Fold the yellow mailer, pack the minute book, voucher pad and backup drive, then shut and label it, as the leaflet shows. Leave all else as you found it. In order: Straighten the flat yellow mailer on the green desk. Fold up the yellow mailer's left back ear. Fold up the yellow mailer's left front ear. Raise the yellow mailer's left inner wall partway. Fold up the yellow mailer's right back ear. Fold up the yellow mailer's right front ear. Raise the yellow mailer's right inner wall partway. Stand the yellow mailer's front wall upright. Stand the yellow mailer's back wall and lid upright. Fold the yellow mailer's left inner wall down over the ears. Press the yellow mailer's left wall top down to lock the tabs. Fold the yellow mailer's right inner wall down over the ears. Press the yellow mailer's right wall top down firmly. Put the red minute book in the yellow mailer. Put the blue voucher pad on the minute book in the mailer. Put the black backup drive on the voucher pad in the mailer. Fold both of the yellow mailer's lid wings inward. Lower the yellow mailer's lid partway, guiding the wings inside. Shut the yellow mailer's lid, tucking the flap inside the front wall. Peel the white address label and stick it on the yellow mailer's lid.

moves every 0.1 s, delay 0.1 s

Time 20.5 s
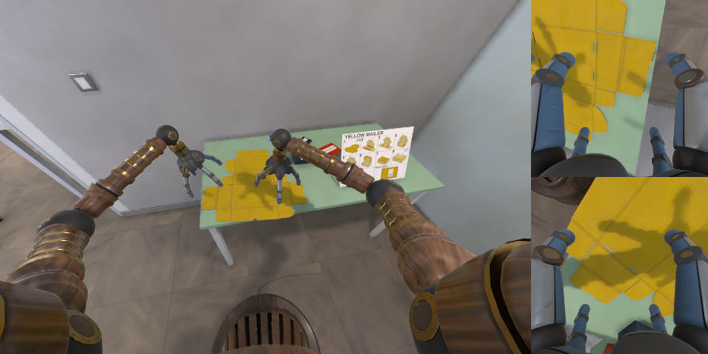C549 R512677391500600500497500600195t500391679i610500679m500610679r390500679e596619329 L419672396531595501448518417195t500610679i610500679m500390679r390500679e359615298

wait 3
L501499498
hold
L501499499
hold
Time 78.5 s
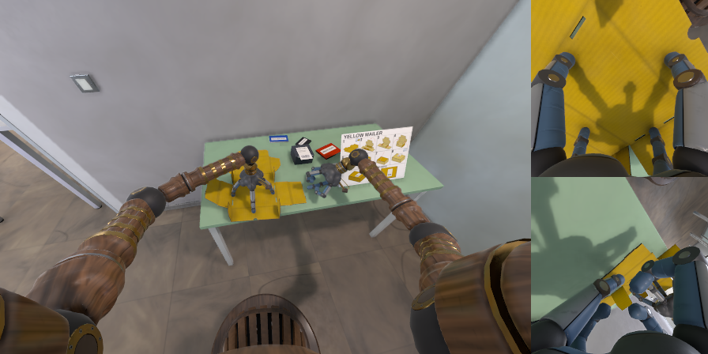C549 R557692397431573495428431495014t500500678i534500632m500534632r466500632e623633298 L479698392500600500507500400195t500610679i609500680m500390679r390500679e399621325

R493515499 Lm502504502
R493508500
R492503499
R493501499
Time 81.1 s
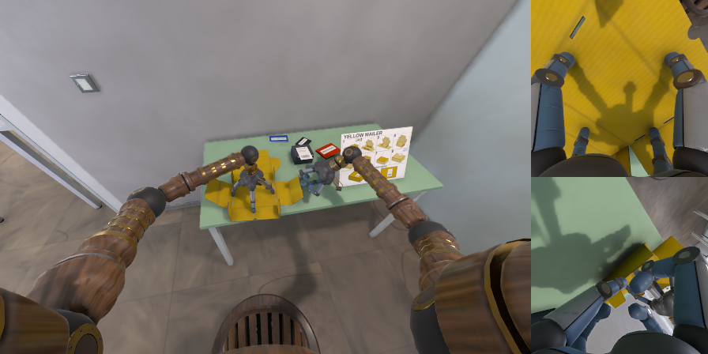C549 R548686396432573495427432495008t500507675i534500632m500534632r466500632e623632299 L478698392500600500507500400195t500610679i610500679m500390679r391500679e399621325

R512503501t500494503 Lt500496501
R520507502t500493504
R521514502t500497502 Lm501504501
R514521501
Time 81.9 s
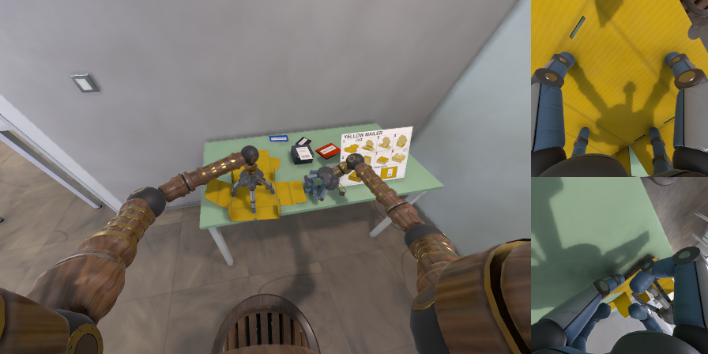C549 R554698396431572495428431495015t500500679i534500632m500534632r466500632e621635298 L479698391500600500507500400195t500610679i610500679m500390678r390500679e399621325

R480487498
R483478498500502499500 Lr504499502
R484472498500506500500t500501500 Li495498502
R483469497500511500500
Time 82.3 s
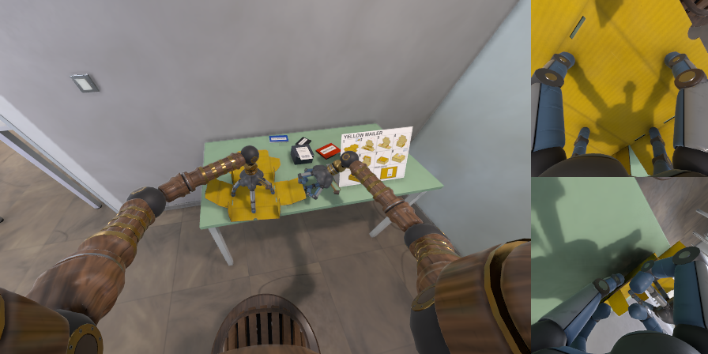C549 R546692396432573497427432496016t500499679i534500632m500534632r466500632e621635298 L479698391500600500507500400195t500610679i610500679m500390679r390500679e399621325

R481468497500515500500e508505483
R479470496500517501500t500502499e507506483
R475474496500518501500
R472478496500517501500t500503498
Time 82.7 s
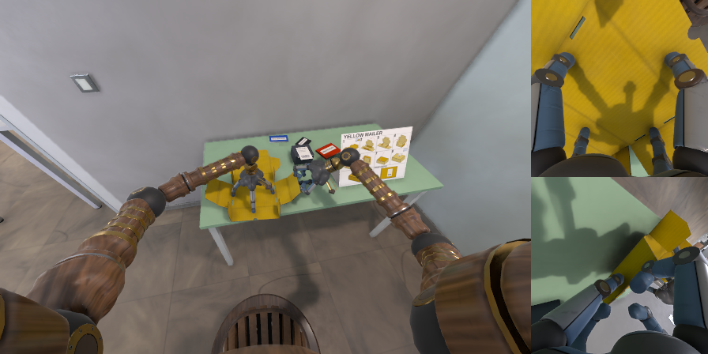C549 R538679395433573513428432513016t500498680i534500632m500534632r466500632e624637292 L479698392500600500507500400195t500610679i610500679m500390679r390500679e399621325

R469480496500516501500
R467482496500513500500t500503498i501500500 Lr504499501
R462486496500508500500
R462489497e489501513
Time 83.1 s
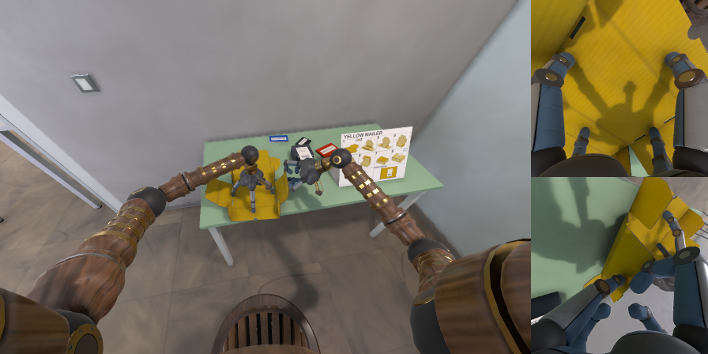C549 R525670394438574527432432529014t500501678i534500632m500534632r466500632e622641288 L479698392500600500507500400195t500610679i610500679m500390679r390500679e399621325

R467492498e491498514
R477494498t500500501 Li496499502
R489497499
Rt500499500
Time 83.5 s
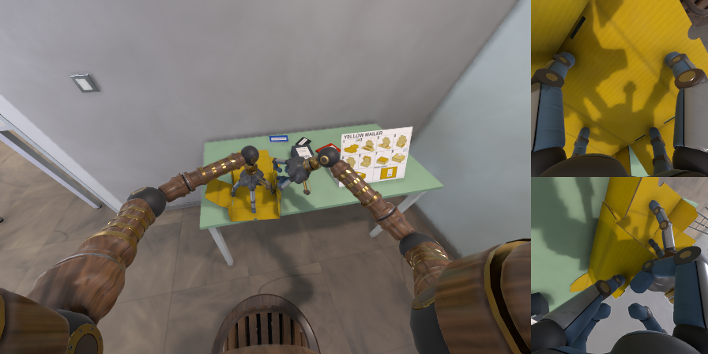C549 R513667393438573527433432529014t500501679i535500632m500534632r466500632e618641294 L479698392500600500507500400195t500610679i610500679m500390679r390500679e399621325

Rt500499500 Lr504499502
Rt500497501 Li496499501
Rt500499500
R501500500 Lt500493501i494500500m500506500r507500501
R504499500 L499516497t500489500i489500500m500511500r512500500
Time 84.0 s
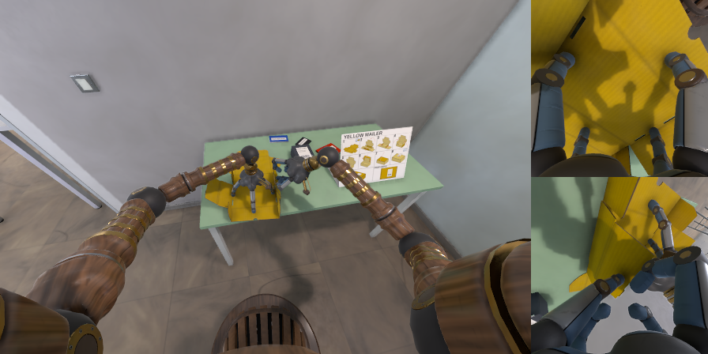C549 R513667393438573527433432529015t500499679i535500632m500534632r466500632e618641294 L479698392500600500507500400195t500610679i610500679m500390679r390500679e399621325

R510497501 L499514497t500487500i487500500m500513500r513500500
R516495501t500501500 L499511497t500485502i483500502m500516502r516500502
R520493501 L499507497t500484503i481500503m500519503r519500503
R522493501 L499505497i480500503m500519503r518500503
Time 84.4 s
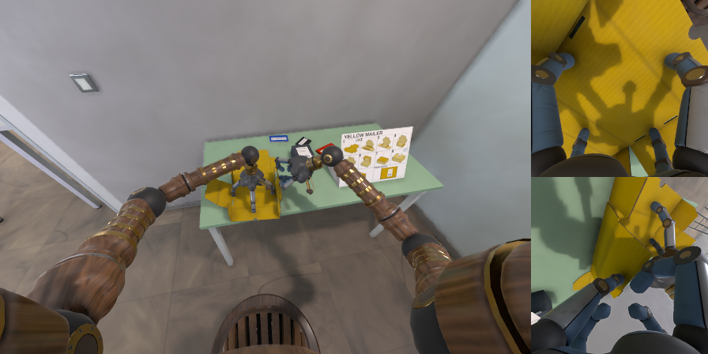C549 R517665393438573527433432529015t500499679i535500632m500534632r466500632e620641292 L479698391500600500507500400195t500607676i607500676m500392676r394500676e399621324

R522493501 L499503498t500488502i481500503m500518503r517500502
R522493501e510494495 L499501498i483500502m500517502r515500501
R518494500500500500500e509493497 L499500498t500493501i484500502m500515501r514500501
R513496500 L499499498t500494500i486500501m500513500r513500500
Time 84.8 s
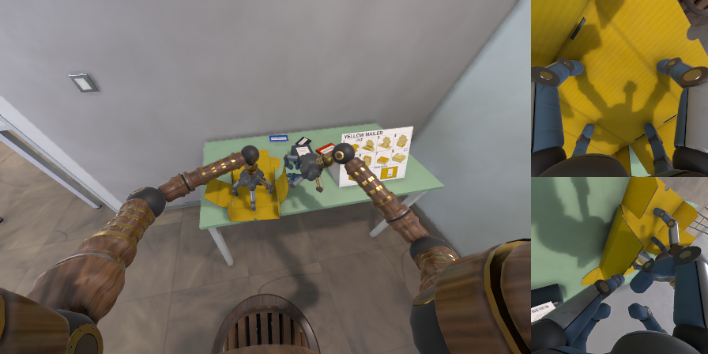C549 R527662393437573527433432529015t500500679i535500632m500534632r466500632e624639288 L479697390500600500507500400165t500594679i591500678m500410679r411500678e398621324

R508497500 Lt500493500i487500500m500512500r513500500
L498499498t500492500i488500500m500505500r505500500
Lt500491500i495500500m500505500r505500500
L499500499t500490500i496500500m500504500
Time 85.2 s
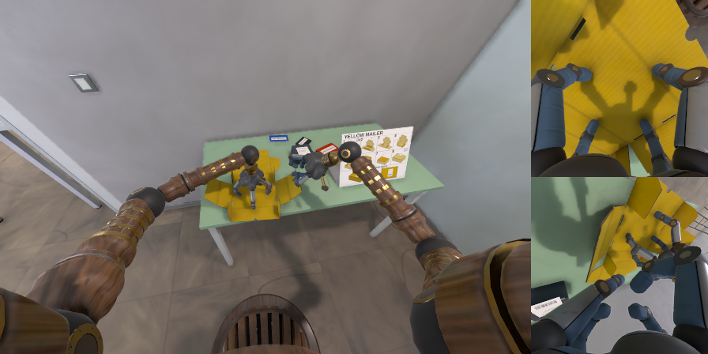C549 R532661393437573528433432529014t500500679i535500632m500534632r466500632e626638287 L479697390499600500507500400142t500585679i576500679m500424679r426500679e398621323

Lt500489500
Lt500492500i483500499m500516499r516500499
Lt500480497i466500494m500533494r533500494
R498499498 Lt500499499i502500500m500498500r497500500
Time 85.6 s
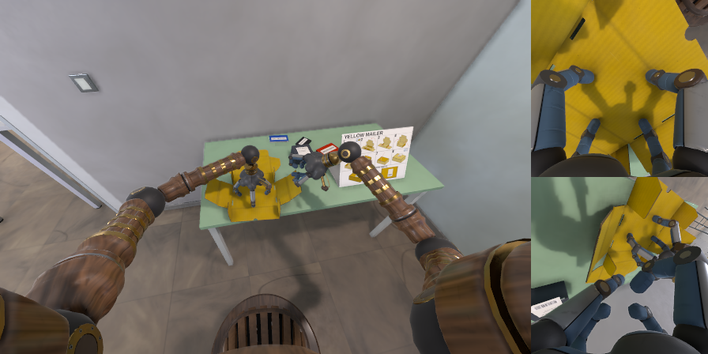C549 R532661393438573528433432529014t500500679i535500632m500534632r466500632e626638287 L479697390499600500507500400122t500573679i570500678m500431679r431500679e398621324

Lt500504501
R499499498
Lt500503501i510500501
Li506500500
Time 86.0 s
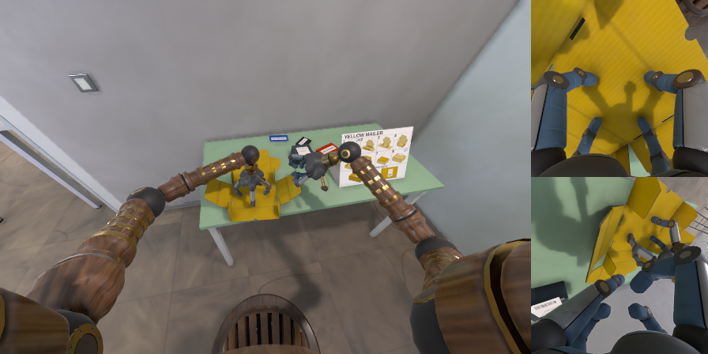C549 R531661393438573528433432529014t500500679i535500632m500534632r466500632e626638287 L479697390499600500507500400120t500571679i568500678m500431679r431500679e398621324

Rt500490504i494500502m500494502r506500502
Rt500487505 Li503500500
Rt500487504i499500504m500494502r506500502
Rt500487504i509500507m500494502r506500502
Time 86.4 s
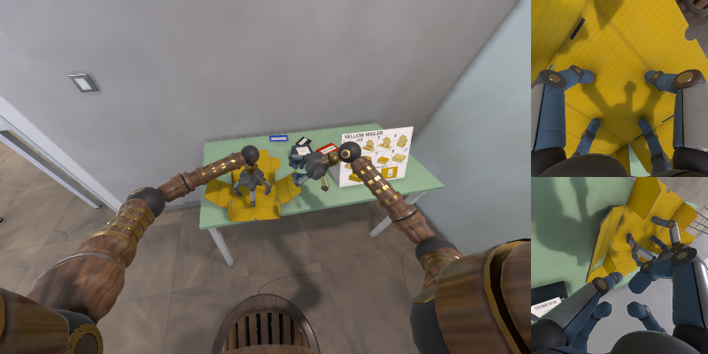C549 R532661393438573528433432529019t500492682i531500634m500530634r469500634e626638287 L479697390499600500507500400123t500572679i573500678m500429679r429500679e398621324

Rt500487503i509500507m500494502r506500502 Li502500501
Rt500487503i509500507m500493502r507500502 Li501500501
Rt500486502i510500506m500493501r507500501
Rt500486502i510500506m500493501r507500501
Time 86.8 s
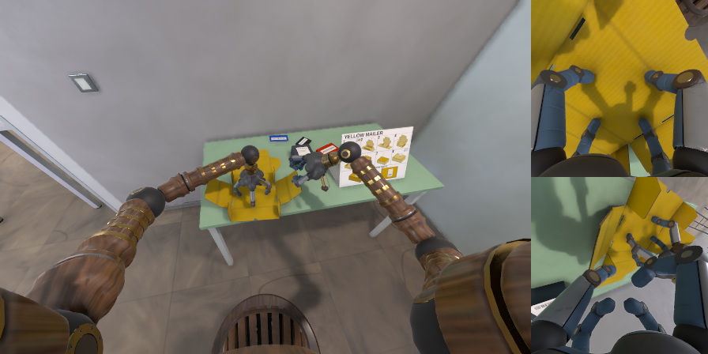C549 R532661393438573528433432529028t500476686i539500642m500523636r476500637e626638287 L479697390499600500507500400123t500572679i573500679m500429679r429500679e398621324

Rt500486501i511500506m500493501r507500501
Rt500486501i511500505m500493501r507500501
Rt500486500i512500504m500494501r507500501
Rt500490499i512500504m500496502r507500501 Li501500500
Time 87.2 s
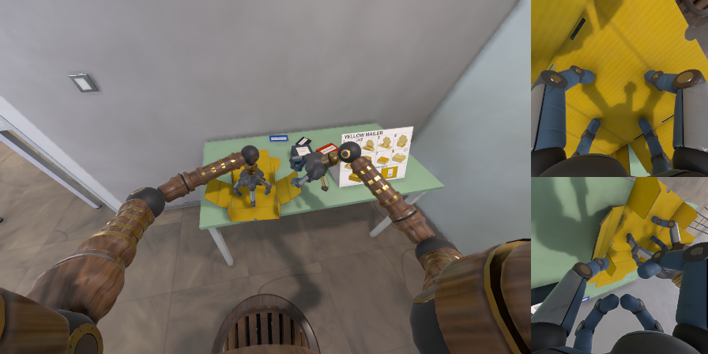C549 R532661393438573528433432529038t500458688i552500649m500515638r485500639e626638287 L479697390500600500507500400123t500572679i572500679m500429679r429500679e398621324

Rt500496499i512500503m499498503r507500500
R499499498t500502498i510500503m499499504r507501500
R498499495499499498500t500505498i508500503m498499504r507501500 L499499499500503500500
R496499492499497495500t500505498i505500503m498500504r507501500 L499498498500506500500
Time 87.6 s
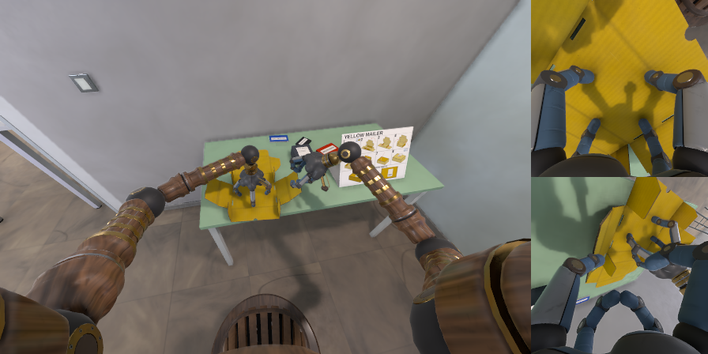C549 R531661393438573528433432529043t500450687i566500654m502512642r489499643e626638286 L479697390500600500507500400123t500572679i572500679m500429679r429500679e398621323

R493497486498494491500t500506497i504500503m497500504r507501499 L499497498500510500500i500501500
R491497480496491489500t500506497i504500503m497500505r508501497 L498495497500515500500i499500500e498491505
R491497478496490487500t500506497i504500503m497501505r508501495 L498494497500517500500e497489506
R490497477496490486500t500506496i504500503m497501505r509501493 L498494498500517500500
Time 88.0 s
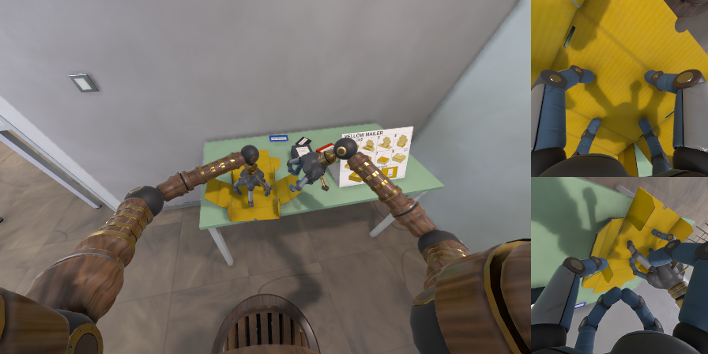C549 R530661387444581520424441526036t500458683i572500658m503513648r492499648e628632292 L479696389500600500491500400123t500572679i573500679m500429679r429500679e397619324

R491496477495490486500t500506496i505500503m497501505r509501492 L498495497500518500500
R490496477495490486500i505500503m498501505r508501493 L498494497500518500500
R490497477496490486500i505500503m499502505r508501493e494473530 L498494497500517500500
R491498478496491487500i505500502m500502505r508500493e492474529 L499495497500516500500
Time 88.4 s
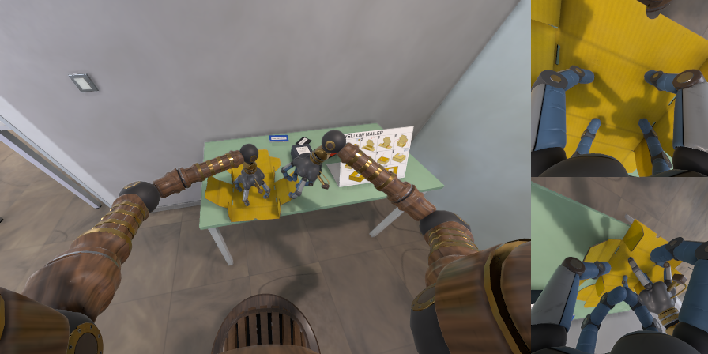C549 R526660377460592507410460516030t500465679i578500662m500515654r502500641e628621303 L478693388500600500465500406123t500572679i572500679m500429679r429500679e395615325

R493497482496493490500i505500502m500503505r507500493 L499497497500513500500
R495498487497495493500i505500502m500503505r507500493 L499497498500509500500
R497499494499497496500i505500502m500503505r507500493 L499497499500505500500
Ri505500502m500503505r507500493
